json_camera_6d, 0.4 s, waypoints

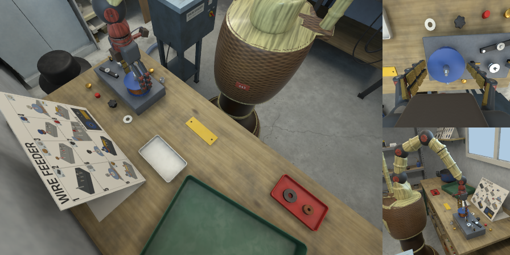R -216 -190 716, -2 44 90, -72 -63 29, 111. Camera 1438, 2 -44 -90
{"arm": {"position": [-0.216, -0.190, 0.716], "rotation": [-0.697, 0.637, -0.329, -0.717, -0.633, 0.293], "gripper": 0.111}}

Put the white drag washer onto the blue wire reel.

{"arm": {"position": [-0.219, -0.207, 0.657], "rotation": [-0.697, 0.635, -0.333, -0.717, -0.634, 0.291], "gripper": 0.071}}
